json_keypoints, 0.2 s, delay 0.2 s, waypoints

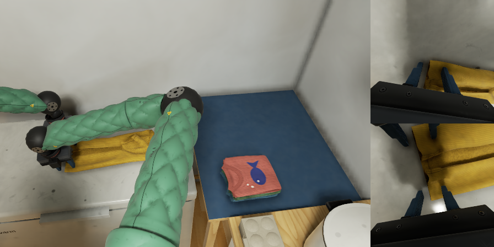R 700 84 22, 17 -7 -98, 16 -98 10, 43. L 816 103 22, -14 -12 -98, 16 -98 9, 44. Camera 48 -334 945, 69 -5 -73, -4 -100 3
{"right": {"points": [679.7, 92.8, 140.2, 695.2, 114.9, 19.1, 705.4, 52.8, 25.6]}, "left": {"points": [832.5, 116.8, 139.6, 821.1, 71.3, 24.6, 810.7, 134.4, 18.6]}}

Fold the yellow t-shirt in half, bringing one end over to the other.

{"right": {"points": [679.9, 93.2, 134.3, 695.2, 115.3, 13.1, 705.4, 53.2, 19.6]}, "left": {"points": [831.2, 118.3, 133.4, 819.1, 71.8, 18.8, 808.6, 134.9, 12.4]}}
